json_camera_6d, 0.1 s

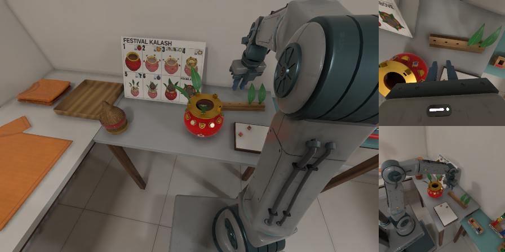R 203 -164 631, -5 46 89, 98 -15 13, 22. Base. Camera 557, 0 -64 -77
{"arm": {"position": [0.203, -0.164, 0.631], "rotation": [-0.194, -0.877, 0.441, 0.980, -0.150, 0.133], "gripper": 0.022}, "base": [0.000, 0.000, 0.000]}

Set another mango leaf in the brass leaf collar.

{"arm": {"position": [0.257, -0.158, 0.668], "rotation": [-0.098, -0.884, 0.458, 0.995, -0.076, 0.067], "gripper": 0.022}, "base": [0.000, 0.000, 0.000]}
